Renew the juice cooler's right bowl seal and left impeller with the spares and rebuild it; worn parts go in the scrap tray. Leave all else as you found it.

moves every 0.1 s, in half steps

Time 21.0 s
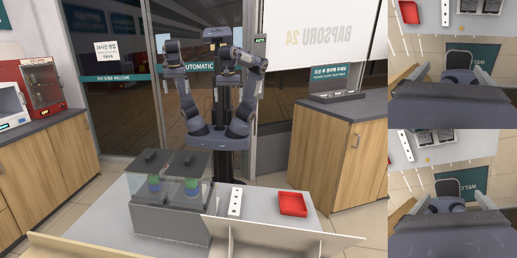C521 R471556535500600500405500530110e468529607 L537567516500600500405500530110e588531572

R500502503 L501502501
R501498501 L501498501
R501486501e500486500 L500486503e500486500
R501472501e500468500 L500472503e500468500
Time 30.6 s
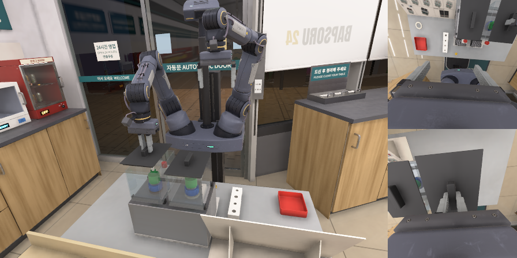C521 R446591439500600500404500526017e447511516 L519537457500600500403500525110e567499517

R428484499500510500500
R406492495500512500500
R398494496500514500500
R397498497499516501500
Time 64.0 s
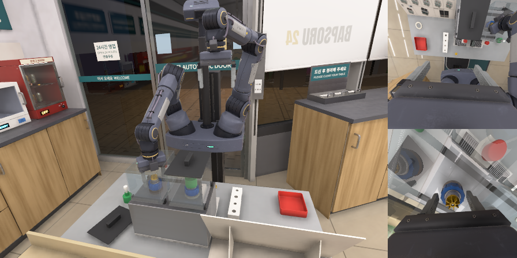C521 R449630439500600500594500534068e473527501 L519537457500600500403500525110e567500517

R500500503499608501500
R500500503499602501500
R500500503500566500500
R500500503500526500500
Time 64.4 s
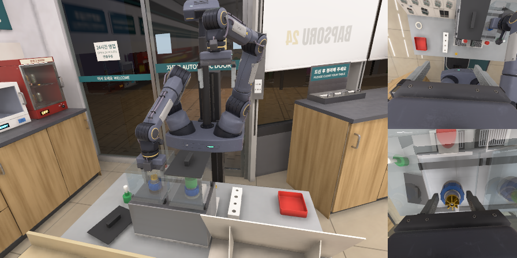C521 R449630438500600500597500476068e480531501 L519537457500600500403500525110e567500517

hold
R500500503500498500473
hold
hold
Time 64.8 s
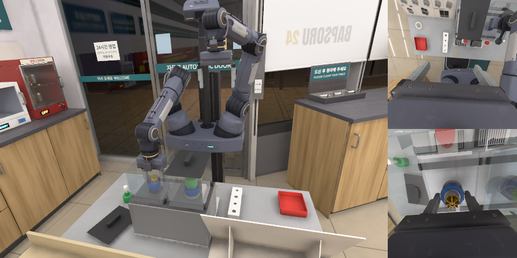C521 R449630438500600500597501476057e480531500 L519537457500600500403500525110e567500517

hold
hold
hold
R500500503500456500500
R500500503500412500500
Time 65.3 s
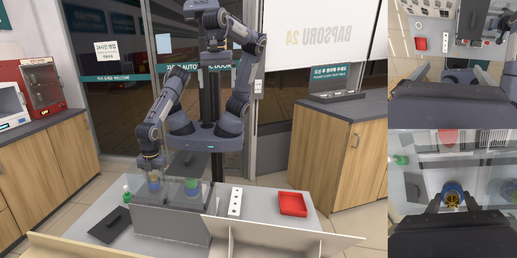C521 R449630438499600500599501488057e479530501 L519537457500600500403500525110e567500517

R500500503500394500500
R499500504500392500500
R497500503500392500500e466498493
R497500503500390500500
